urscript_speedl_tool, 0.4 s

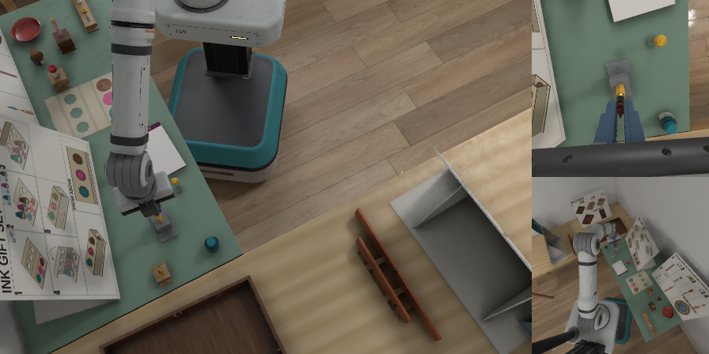R -249 1081 374, 0 100 0, 93 0 38, 8. Base. Camera 1206, 0 92 38, 100 0 0

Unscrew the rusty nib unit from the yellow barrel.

speedl(in_tool([0.000, 0.000, 0.000, 0.00, 0.00, -1.95]), a=5)
rq_move(255)
set_base([0.000, 0.000, 0.000])
